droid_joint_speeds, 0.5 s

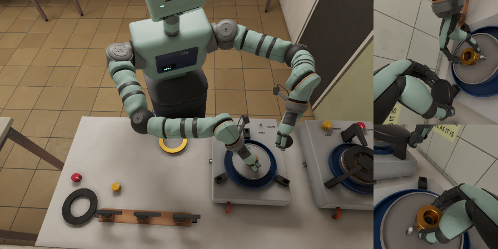R joints 94 17 -55 69 73 -76 88, 629 142 921, -6 39 -92, 98 17 0, 40, tips 12 11 104, 18 64 105, 4 64 105. L joints 80 67 -36 94 106 -90 14, 626 240 1015, 23 19 -96, -64 76 0, 45, tips 13 -9 105, 18 -66 105, 4 -67 105. Torso joints 155. Base. Camera 851 -150 1673, -50 12 -85, 29 96 -4

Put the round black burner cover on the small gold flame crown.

[-0.01, 0.00, -0.01, 0.00, -0.01, 0.01, 0.00, 0.42, -0.003, -0.043, 0.006, 0.002, 0.029, 0.004, -0.001, 0.019, 0.002, 0.00, 0.00, 0.00, 0.00, 0.00, 0.00, 0.00, 0.62, 0.000, 0.000, 0.000, 0.000, 0.000, 0.000, 0.000, 0.000, 0.000, 0.000, 0.000, 0.000, 0.000]
